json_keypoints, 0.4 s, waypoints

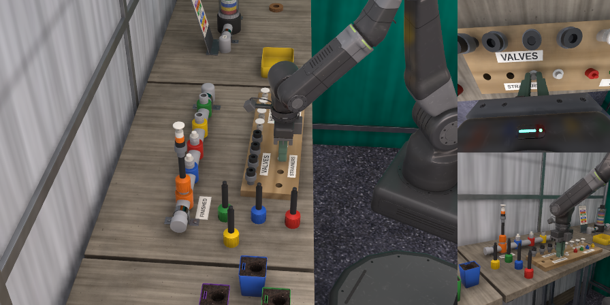R 389 221 36, 0 -1 -100, 45 -89 0, 11. Base. Camera -189 1369 1063, 43 -66 -62, -84 -53 -1
{"arm": {"points": [389.7, 221.4, 156.1, 382.4, 234.8, 36.1, 396.5, 206.8, 36.2]}, "base": [0.0, 0.0, 0.000]}

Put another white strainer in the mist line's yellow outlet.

{"arm": {"points": [391.6, 221.5, 178.2, 385.2, 233.5, 58.2, 397.7, 208.6, 58.3]}}
